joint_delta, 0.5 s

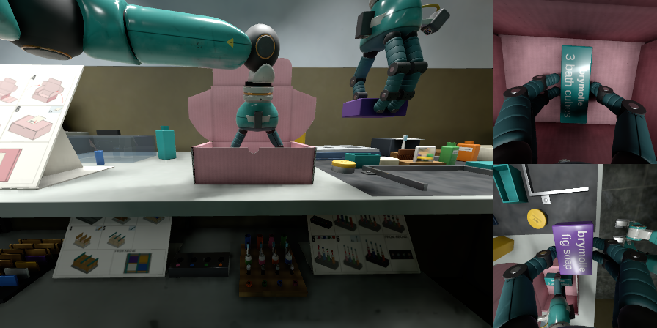R joints 122 79 -66 110 -77 101 61, 493 -228 158, 10 -3 -99, -99 0 -10, 47, tips 0 -33 145, 12 32 147, -12 32 147. L joints 119 36 -75 86 -103 87 -13, 581 -23 28, 27 1 -96, -1 -100 -1, 45, tips 0 32 145, 12 -30 146, -12 -30 147. Torso joints 336. Base. Head 0 12. Camera 182 0 111, 98 0 -20, 0 -100 0

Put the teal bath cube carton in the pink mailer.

R500500500500500500500485t500513497i500490497m500490497 L550510531489545549484503t500501500i500499500m500498500 B500500500 E501500
